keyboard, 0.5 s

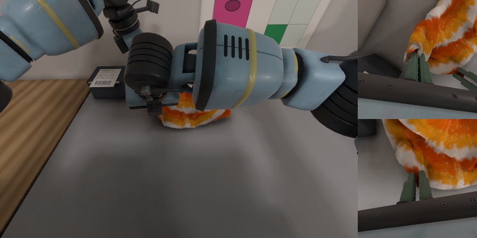R -68 297 340, -11 86 50, 98 2 17, 8. L -97 236 464, 24 95 19, 43 7 -90, 2. Base. Head 0 45. Camera 359, 0 71 71, 100 0 0

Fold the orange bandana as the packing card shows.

R> d44 r38 s8 i2 q12 l3 x4 L> a2 r38 s14 i5 e3 j1 x2
